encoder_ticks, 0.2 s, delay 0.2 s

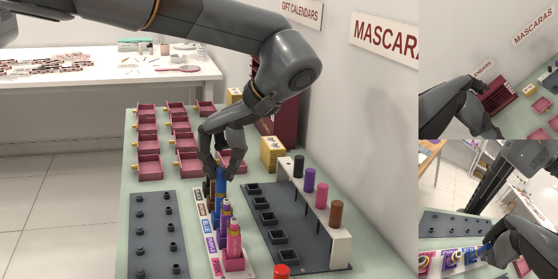R joints 72 58 -82 72 126 -92 -120, 542 -279 112, 0 -1 -100, -81 58 0, 10, tips 17 33 123, 25 59 125, 6 59 124, -13 41 58. L joints 67 62 -41 127 63 -98 70, 543 113 391, 0 0 -100, -100 0 0, 96, tips 17 13 122, 29 -106 123, 6 -107 125, -18 -107 121. Torso joints 717. Base. Camera 442 -925 448, 11 91 -39, 99 -12 0
2867,2709,1113,2867,3478,999,677,10,17,33,123,25,59,125,6,59,124,-13,41,58,2805,2750,1577,3490,2761,936,2845,96,17,13,122,29,-106,123,6,-107,125,-18,-107,121,717,0,0,2048

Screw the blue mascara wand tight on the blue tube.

2831,2903,1104,3069,3560,1361,1113,0,20,53,116,24,47,120,6,52,120,-13,42,56,2808,2749,1578,3489,2764,933,2845,96,17,13,122,29,-106,123,6,-107,125,-18,-107,121,715,0,0,2048
